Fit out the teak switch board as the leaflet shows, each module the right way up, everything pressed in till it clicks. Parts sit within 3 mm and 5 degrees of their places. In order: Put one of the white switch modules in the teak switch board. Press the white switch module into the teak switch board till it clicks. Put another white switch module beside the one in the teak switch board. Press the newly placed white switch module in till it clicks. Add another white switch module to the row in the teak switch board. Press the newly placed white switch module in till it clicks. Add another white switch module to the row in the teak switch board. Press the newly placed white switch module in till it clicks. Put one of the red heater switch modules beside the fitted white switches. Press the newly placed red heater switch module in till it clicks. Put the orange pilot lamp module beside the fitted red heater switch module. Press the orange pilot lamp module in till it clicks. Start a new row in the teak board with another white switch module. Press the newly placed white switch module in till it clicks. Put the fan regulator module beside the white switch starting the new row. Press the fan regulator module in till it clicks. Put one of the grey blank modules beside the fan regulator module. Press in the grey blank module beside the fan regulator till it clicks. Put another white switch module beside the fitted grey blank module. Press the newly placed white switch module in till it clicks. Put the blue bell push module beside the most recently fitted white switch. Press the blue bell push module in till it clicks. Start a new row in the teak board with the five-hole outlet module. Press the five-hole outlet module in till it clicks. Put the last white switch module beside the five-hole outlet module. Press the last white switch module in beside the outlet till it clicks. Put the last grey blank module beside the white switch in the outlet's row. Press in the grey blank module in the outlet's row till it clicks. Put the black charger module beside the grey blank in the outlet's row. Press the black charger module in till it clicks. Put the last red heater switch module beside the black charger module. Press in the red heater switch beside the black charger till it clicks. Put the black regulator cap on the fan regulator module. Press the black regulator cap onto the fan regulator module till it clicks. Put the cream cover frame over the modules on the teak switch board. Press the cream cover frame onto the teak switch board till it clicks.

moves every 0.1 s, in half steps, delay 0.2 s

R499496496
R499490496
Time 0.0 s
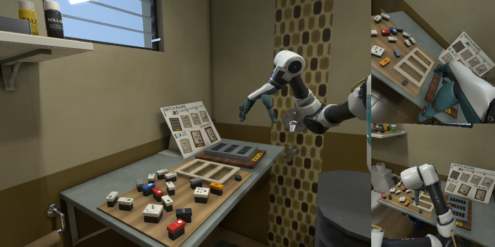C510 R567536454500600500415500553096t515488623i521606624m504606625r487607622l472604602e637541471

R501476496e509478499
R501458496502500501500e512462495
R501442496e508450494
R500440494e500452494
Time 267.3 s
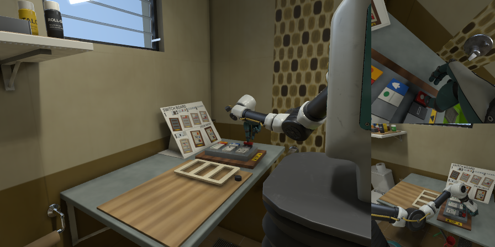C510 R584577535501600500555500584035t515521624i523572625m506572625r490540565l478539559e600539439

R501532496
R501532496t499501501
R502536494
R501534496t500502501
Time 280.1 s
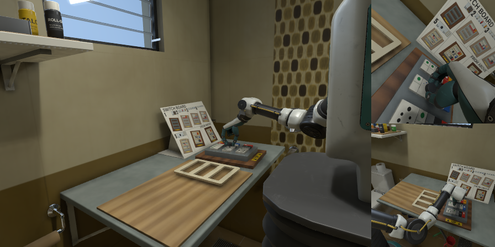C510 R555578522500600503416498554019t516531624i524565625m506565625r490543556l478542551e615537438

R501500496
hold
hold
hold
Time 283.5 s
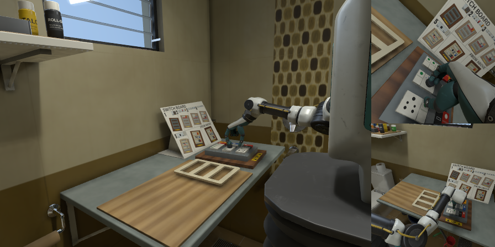C510 R560577518497600503416496554038t515519624i524572625m506572624r490540566l479539560e623535438

R503506497t500482500i499526500m501527501
R498482493t500473500i499541495m501539500
R480462479t500476499i498540492m500543495
R458446455499502497500t500486498i500510498m500518497
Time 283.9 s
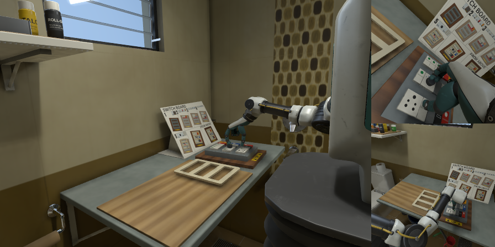C510 R561577518499600501416499554081t515502625i523599625m507598626r490540566l479539560e624534438

R440458426499504497500i501495502m499497500
R430478412i502491504m500489503
R423494406500504500500i501496502m500492502
R421498407500504500500
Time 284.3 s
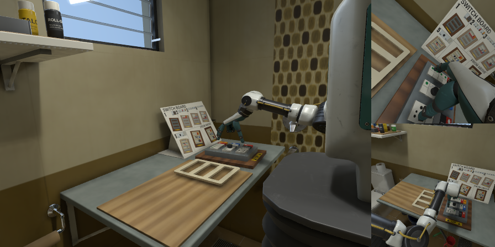C510 R552570508500600500417500556096t515488623i523608623m506612624r490540566l479539560e625534437

R418498408500504500500
R420496409
R421498407498504499500
R422498410
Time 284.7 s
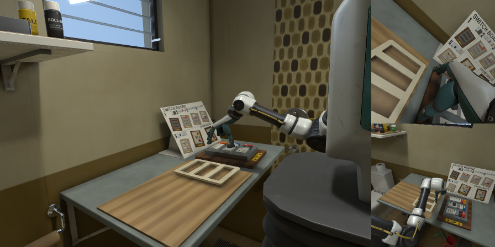C510 R537569490500600500419500558096t515488623i524606624m507607625r490540566l479539560e616547429

R434498424500502500500
R451496442500502500500
R477496467
R492496487
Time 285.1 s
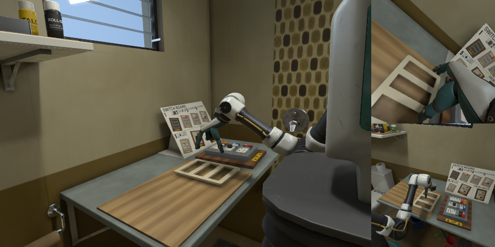C510 R521570473500600500420500560096t515488623i524606624m507607625r490540566l479539560e593561413

R501498498
hold
hold
hold
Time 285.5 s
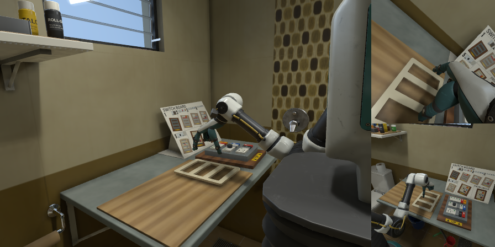C510 R521570472500600500420500560096t515488623i524606624m507607625r490540566l479539560e591561412

hold
R499498497
hold
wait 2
R499536497
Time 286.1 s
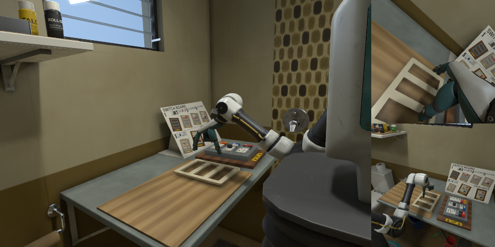C510 R520570472500600499420500560096t515488623i524606624m507607625r490540566l479539560e591562412

R498574499
R501588498
R501570498
R501548498502500501500
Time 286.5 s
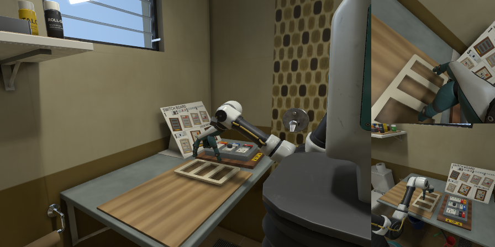C510 R520579472500600499420501560096t515488623i524606624m507607625r490540566l479539560e592563409

R499530497
R499520496
R501516496
R501510498
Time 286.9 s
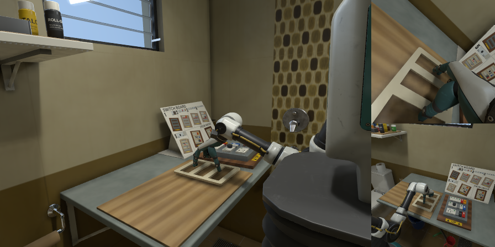C510 R520589472500600500420500560096t515488623i524606624m507607625r490540566l479539560e594565405

hold
hold
hold
hold
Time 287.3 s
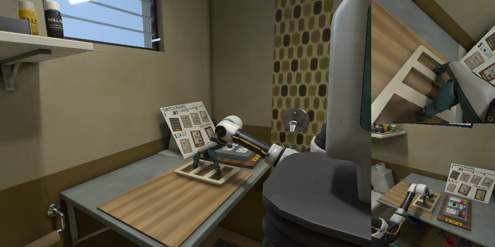C510 R520591472500600500420500560096t515488623i524606624m507607625r490540566l479539560e594566404

hold
R501494498
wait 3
Rt500505501i500495501m500493500
Rt500504501i500496501m500497500
Rt500520504i499490503m500489501r500500498l500501498
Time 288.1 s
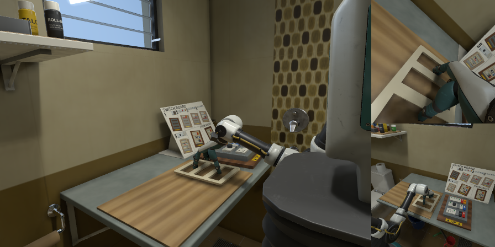C510 R520591472500600500420500560096t515488623i524606624m507607625r490540566l479539560e594565404

Rt500506500i500494500m500495500r500500501l500501500
Rt500499500i500499500m500501500r500500501
Rt500517502i500492502m500493500r500500499l500500499
Rt501537501i499485503m500485500r500500497l500500497
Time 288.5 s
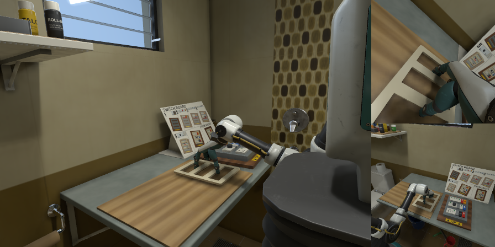C510 R520591472500600500420500560091t515493624i524600625m507600626r490540566l479540559e594565404

Rt502547498i499478503m499478499r500500497
Ri499477503r500500497l501501498
Ri498476502m499477498r500500497l501501498
Rr500500497l501501498
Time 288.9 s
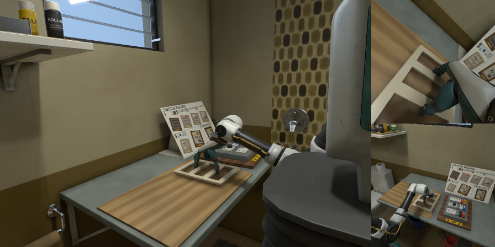C510 R520591472500600500420500560087t515498625i524600626m506600626r490540563l478540557e594565404

Rr500500497l500500498
hold
Rm500478499r500501497l500500498
R501494498
R501474498
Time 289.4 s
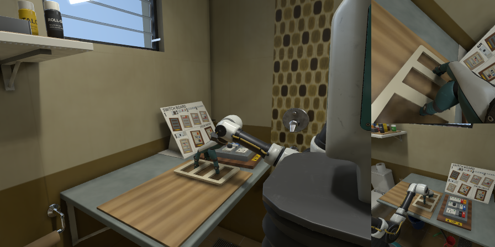C510 R520591472500600500420500560087t515497625i523600626m506599625r490540559l479541553e594565404

R499450497r500501499l500501498
R499420497
R501406498
R511404512r499501499
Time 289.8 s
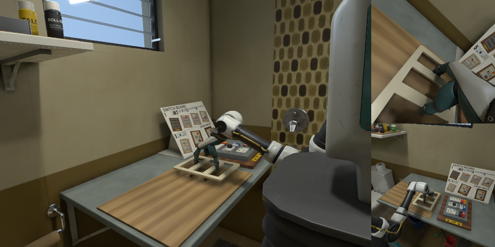C510 R520585472500600500420500560087t515497625i523600626m506599625r490542557l478541551e594565406

R524418531501498498500
R540448557
R554476579500498500500
R565494591499496502500
